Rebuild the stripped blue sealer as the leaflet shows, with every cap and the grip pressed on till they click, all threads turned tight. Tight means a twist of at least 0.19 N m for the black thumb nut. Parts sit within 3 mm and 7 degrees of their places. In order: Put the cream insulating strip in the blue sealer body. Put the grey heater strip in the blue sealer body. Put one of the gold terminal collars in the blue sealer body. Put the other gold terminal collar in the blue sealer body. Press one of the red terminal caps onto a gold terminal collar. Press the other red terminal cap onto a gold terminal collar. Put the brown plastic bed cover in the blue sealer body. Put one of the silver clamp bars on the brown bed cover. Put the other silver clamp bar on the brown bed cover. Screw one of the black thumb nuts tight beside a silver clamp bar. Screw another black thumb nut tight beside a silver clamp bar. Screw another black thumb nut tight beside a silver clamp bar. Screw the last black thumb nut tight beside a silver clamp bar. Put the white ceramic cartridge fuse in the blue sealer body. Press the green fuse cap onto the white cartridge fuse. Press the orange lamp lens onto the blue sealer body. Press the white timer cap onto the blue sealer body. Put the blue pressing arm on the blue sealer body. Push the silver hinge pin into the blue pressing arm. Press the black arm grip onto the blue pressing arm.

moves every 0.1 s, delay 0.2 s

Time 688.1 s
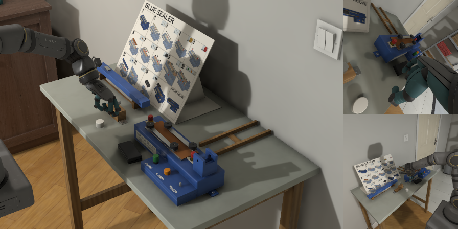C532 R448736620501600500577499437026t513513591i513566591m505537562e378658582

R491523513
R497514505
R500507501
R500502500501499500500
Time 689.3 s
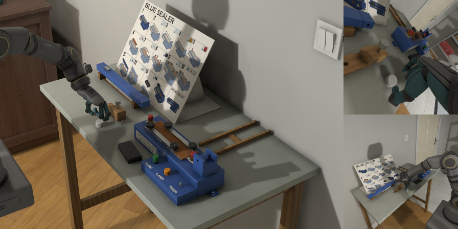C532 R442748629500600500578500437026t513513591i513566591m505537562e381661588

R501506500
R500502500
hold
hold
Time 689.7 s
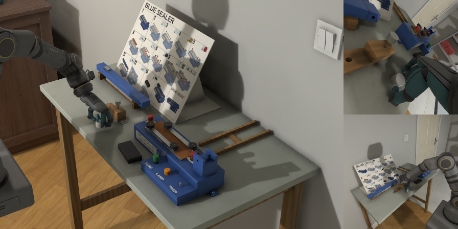C532 R443754629499600499578500437026t513513591i513566591m505537562e384662591

hold
Rt501505500i501495500
hold
Ri500495500
Ri500495500
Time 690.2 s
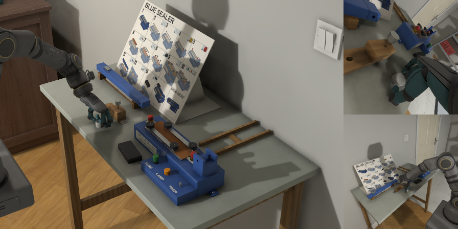C532 R443754629500600499578500437021t514516591i514562591m505537562e384662591

Ri501495500
Rt500502500i501495500
Rt500503500i501495500
Rt500500499i500499500
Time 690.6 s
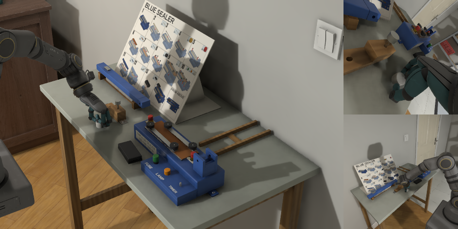C532 R443754629500600499578500437016t514518591i514557591m505537562e384662591

Rt500502499i500498499m500500499
Rt500505498i500496498m500500497
hold
Rt500506499i501494498m500500497
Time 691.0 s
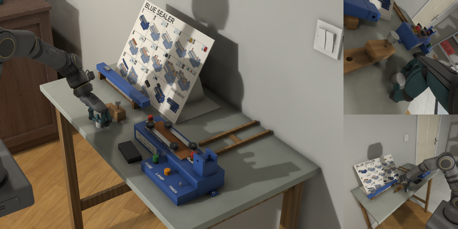C532 R443754629500600499578500437015t514519590i515556592m505537562e384662591

Ri501493498m500500497
hold
Rm500500497
hold
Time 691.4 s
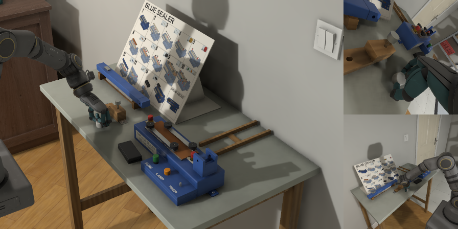C532 R443754629500600499578500437013t514520591i514555592m505537557e384662591

R501498499t500506497i501492496m500500498
R501488499t501511495i502488494m500500498
R502476497t501515494i503485492
R508464490i503484492m500501498
R515457481t501515494i503483491
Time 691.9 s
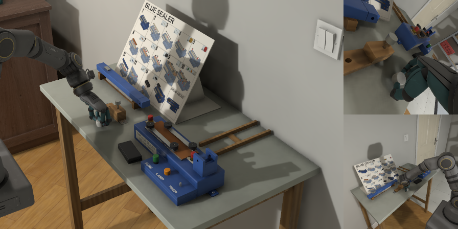C532 R443752629500600499578500437012t514521590i514555592m505537554e383662590

R524459468500501500500
R531466457
R537476450500501500500
R540484446500501500500t505515493
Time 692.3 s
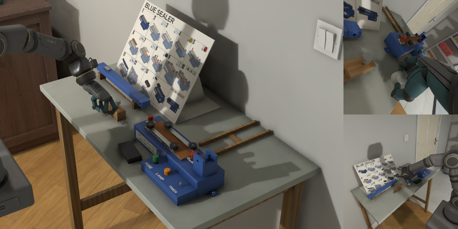C532 R450737620500600500577500437011t511522591i524553592m505538553e379658582

R541491445
R541495445t507515493
R541498444i493484490
R542499444500501499500
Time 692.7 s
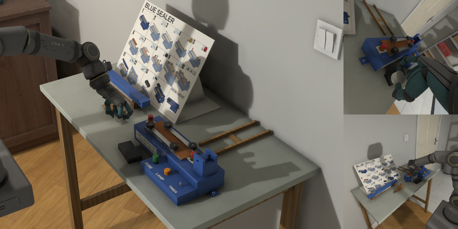C532 R462733604499600500577500436010t511523591i525553592m505538553e379657578

R541499444t507515492
R541499445t505515492i501484490
R541500445i503485492e525508491
R541500444500501500500
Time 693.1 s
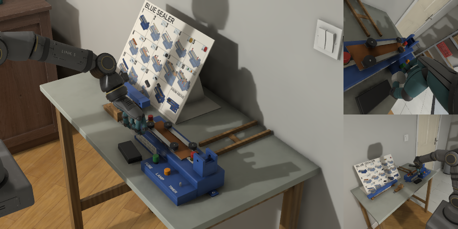C532 R476733585499600500576500436012t517522592i514555592m505538553e384658576

R541500444
R541500444
R541502445t499515493
R540505446
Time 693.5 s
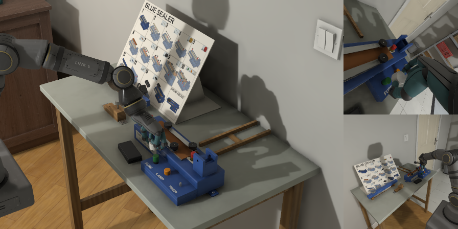C532 R492733564499600500576501435012t519521591i514555592m505538553e396663573

R536511452500501499500
R530517460
R520521473i503484491
R511521486
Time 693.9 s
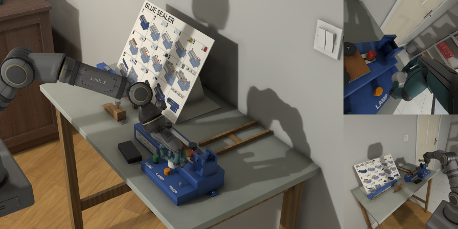C532 R503735549499600500575501434012t517521591i514555592m505538553e405669569

R504515495
hold
hold
R500500500
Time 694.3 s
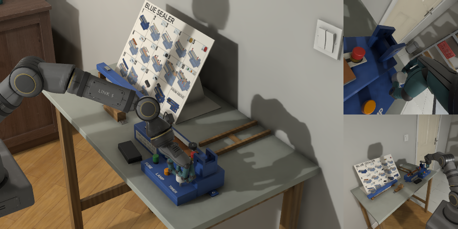C532 R507741544499600500575501434012t517521591i514555592m505538553e410674566

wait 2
R500501500
R499503499
R499505499t499515493
R499505499
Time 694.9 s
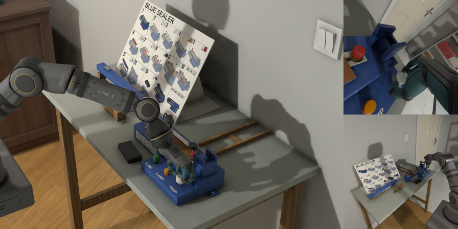C532 R507742544500600500575500434012t517521591i515555592m505538553e410674566

R500506500
R500507500
R500507500
R500506500
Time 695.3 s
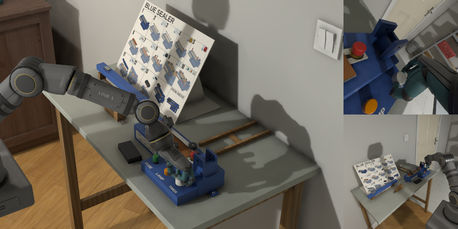C532 R507744543500600500575500434012t516521592i515555592m505538553e411674566

hold
hold
hold
R500500500t499512495i502487494
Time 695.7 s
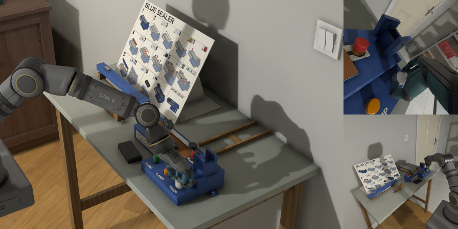C532 R507746543500600500575500434012t516521592i515555592m505538553e411675567

R500501500t500504498i501495498
R500500500t500499500i500501500
R500499500t500498500
R500495500t500498500i500502500
R500492500t500497500i500502500
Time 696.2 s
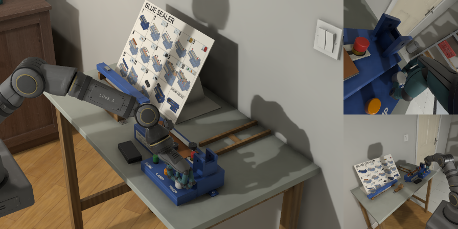C532 R507746543500600500575500434014t516520592i514556592m505538553e411675567

R500489500t499494499i499507499m500500501
R500488500t498495499i499507499m500499505
R500491500t498498499i499504499m500500505
R500495500m500500505
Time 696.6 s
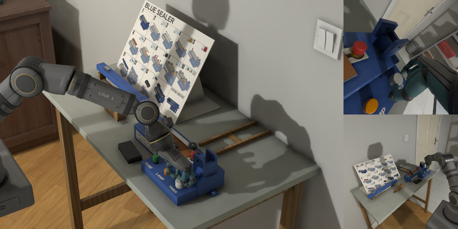C532 R507743543500600500575500434022t515515591i514562592m505538554e410674566

Rt499501500m500500505
Rm500499504
Rm500499503
hold
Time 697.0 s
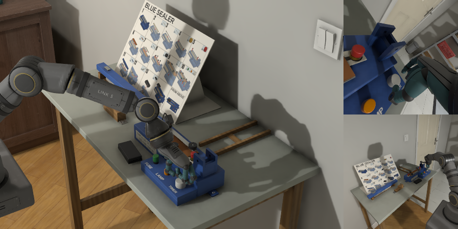C532 R507742543500600500575500434023t514515591i513563591m505537561e410674566

Rt500505500i500495500
R501500500i501495500
R501501500i501495500
Rt501503500i501495500
R501501500i500495500
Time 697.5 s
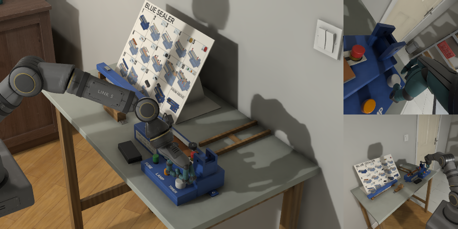C532 R507742543500600500575500434016t514519591i514559591m505536562e410674566

R501501500t500502500i500495500
R501502500t500503500i500495500
Rt500503500i500495500
R500503500t500504500i500495500
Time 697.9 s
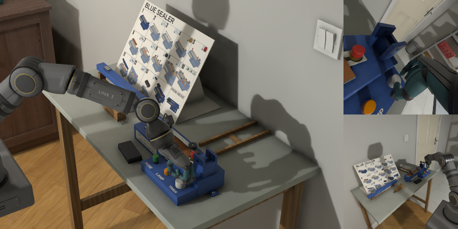C532 R507742543500600500575500434011t514522591i515553591m505536562e411674566

R500504500t500504500i500495500
R500507501t500504500i500495500
R500509501i500495500
R500512500t500503500i500496500
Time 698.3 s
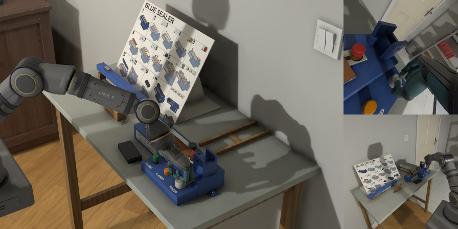C532 R507743543500600500575500434003t514526591i515547591m505536562e411675566

R500514500t500502501
R500515500t500503501i500498501
R500516501t500503501
R500513501t500504501
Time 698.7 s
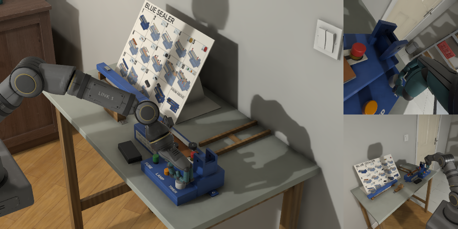C532 R508743543501600500575499434000t514529590i516543590m505536562e411675567

R500507501
R500501501
R500497501t501503501i500501502
R500495501t501504500i500502501
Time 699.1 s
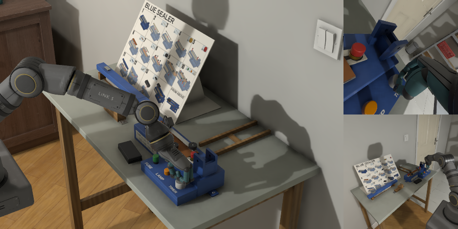C532 R508743543501600500575500434000t514532590i516543591m505536562e411675567

Rt501504500
Rt501504497i501494497m500500499
Rt501509494i502488493m500500497
Rt502513491i503485490
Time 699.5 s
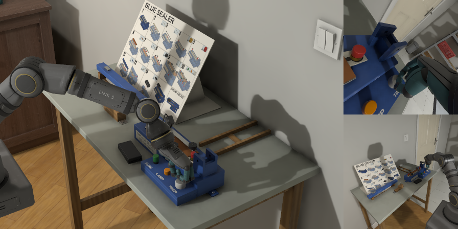C532 R508742544500600500575500434000t515535591i516545592m505536562e411675567

Ri503486490m500500497
R500499500m500500497
R500497500t503514491
R500494500t502513492i502488492m500500497
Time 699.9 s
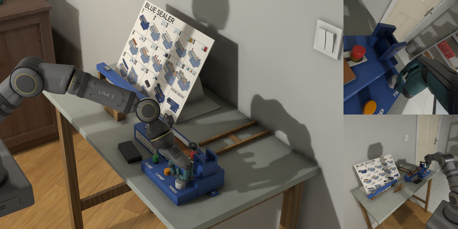C532 R508742544500600500575500434000t514535590i516542591m505537559e411675566

Rt502508495i502493495
Rt501503498i501497498m500500497
R500499500t500500499i500499499
Rm500501499
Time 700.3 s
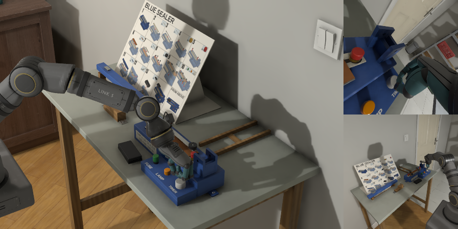C532 R508741543500600500575500434000t514534590i516542591m506537555e410674566

Ri500499499m500501501
Rm500500502
Rt501500500i500501501m500500502
Rt500493508i499510510m499499510
Rt498481514i499528516m499505530
Rt499463513i499539511m498535546
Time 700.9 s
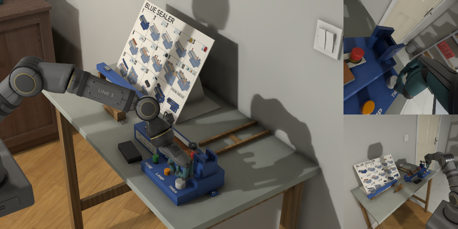C532 R508741543500600500575500434000t515533590i516544592m506537556e410674566

Rt497464506i501533503m499547539
Rt500476500i502518498m501542520
Rt500488497i502507498m499521503
Ri502504498m500513499
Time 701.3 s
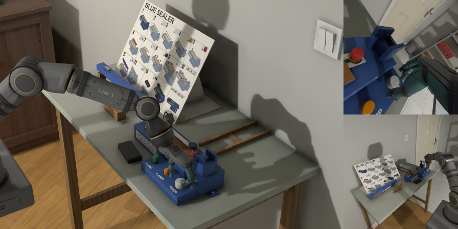C532 R508741543500600500575500434058t513501606i515581606m505562602e410674566

Ri501503499m499508499
Rt500499500
Ri500500501
hold
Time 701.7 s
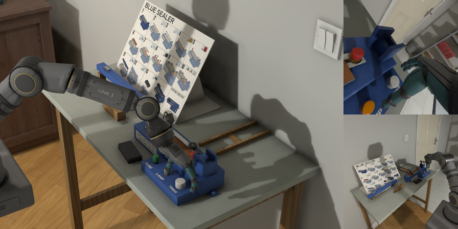C532 R508741543500600500575500434080t513489603i518589604m504588605e410674566

R500499500t500507502i500494502m500498500
R499490502499498500500t500512501i500490501m500492500
R498479505500495500500t500511501i500489500m500488500
R495467515500492500500t500512500i500491499m500488500
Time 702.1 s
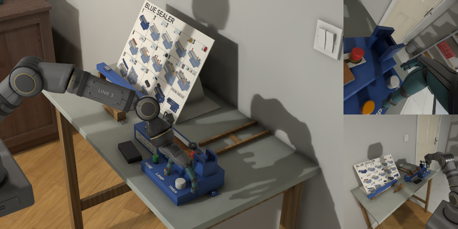C532 R507741543500600500575500434080t513490603i517587605m504589605e410674566

R491461526500489500500t500510500i500491499m500488500
R486463540500486500500t500506500i500498500m500498500
R482469550500483500500t500501500i500498500m500499500
R479479558500482500500t499500500i500499500m500499500
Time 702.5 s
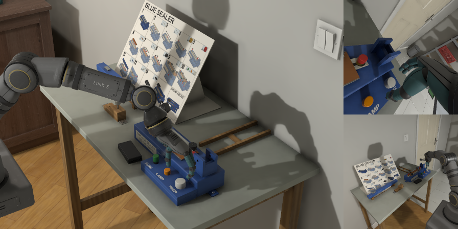C532 R506732548500600500580500440056t513505605i517573605m504575605e406670566

R478485562500481500500t500511500i500492500m500495500
R477491563500483500500t500501500i500498500m500499500
R477495563500484501500t500503500i500497500m500498500
R477498564500485501500t500497500i500502500
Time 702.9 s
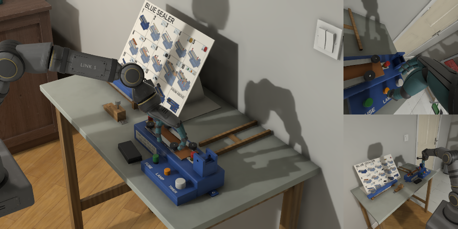C532 R498722569501600499592499460045t513512605i517568605m504571605e395662570

R477500564500486501500m500498500
R477500564501486500500
R478500564501486500500e491497506
R478500564501486500500e494498506
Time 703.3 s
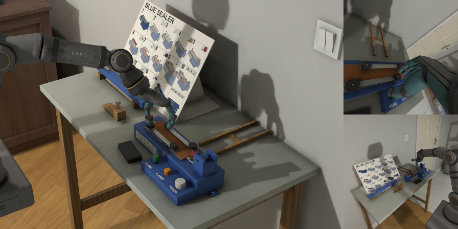C532 R490722590500600499597500477047t513510605i517569605m504570605e389660574

R478500563500486500500
R477500563500486500500
R477500563500486500500
R477500564500486501500
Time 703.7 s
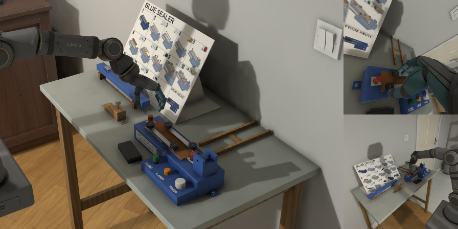C532 R483722610501600500600499492047t513510605i517569605m504570605e388660575

R477500564500486501500
R477500564501486500500
R477500563501486500500
R477500563501486500500
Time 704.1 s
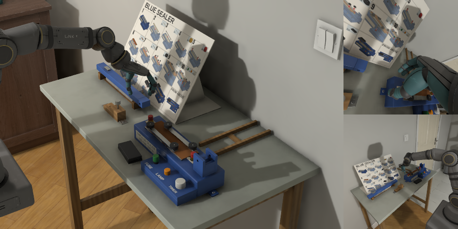C532 R475722631500600499600500508047t513510605i517569605m504570605e388660580

R478500564500486500500
R478502564500485500500
R478505563500484500500
R478510560501483500500
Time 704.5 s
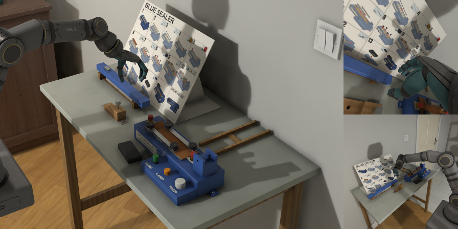C532 R466722656500600499596500527047t513510605i517569605m504570605e391665589

R479516557501483500500
R483524548501484500500
R487530537500487500500
R492529523500490500500
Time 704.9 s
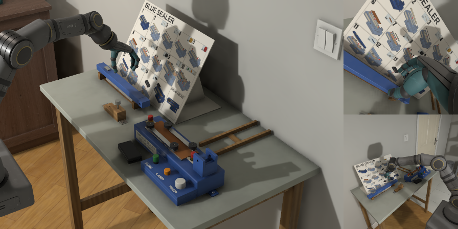C532 R459725674500600500590500543047t513510605i517569605m504570605e394669595

R496524512501493500500
R498515504
hold
R500502499500500500500
